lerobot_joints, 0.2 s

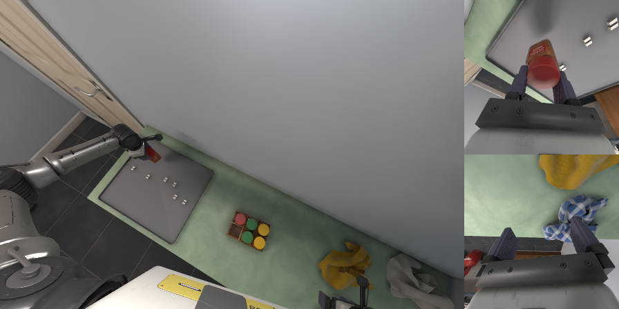R joints -6 91 -82 136 3 -45 88, 50 -400 169, 0 0 -100, 0 -100 0, 94. L joints 24 67 -56 91 65 -63 -42, 397 490 139, 0 1 -100, -90 -43 -1, 46. Torso joints 581. Base. Head 15 69. Camera 214 15 884, 35 9 -93, 26 -97 0
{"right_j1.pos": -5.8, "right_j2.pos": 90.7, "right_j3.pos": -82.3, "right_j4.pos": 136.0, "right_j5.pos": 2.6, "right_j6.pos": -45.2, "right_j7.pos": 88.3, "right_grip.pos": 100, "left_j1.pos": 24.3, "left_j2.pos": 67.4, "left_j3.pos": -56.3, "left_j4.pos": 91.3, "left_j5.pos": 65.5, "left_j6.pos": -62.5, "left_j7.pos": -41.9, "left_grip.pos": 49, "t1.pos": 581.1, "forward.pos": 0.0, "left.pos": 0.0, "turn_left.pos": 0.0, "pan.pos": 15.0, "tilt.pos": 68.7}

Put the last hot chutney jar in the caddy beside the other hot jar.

{"right_j1.pos": -5.8, "right_j2.pos": 90.7, "right_j3.pos": -82.3, "right_j4.pos": 136.0, "right_j5.pos": 2.6, "right_j6.pos": -45.3, "right_j7.pos": 88.3, "right_grip.pos": 100, "left_j1.pos": 22.0, "left_j2.pos": 68.0, "left_j3.pos": -56.8, "left_j4.pos": 102.9, "left_j5.pos": 59.8, "left_j6.pos": -65.0, "left_j7.pos": -27.6, "left_grip.pos": 39, "t1.pos": 581.2, "forward.pos": 0.0, "left.pos": -0.1, "turn_left.pos": 0.0, "pan.pos": 15.1, "tilt.pos": 68.7}
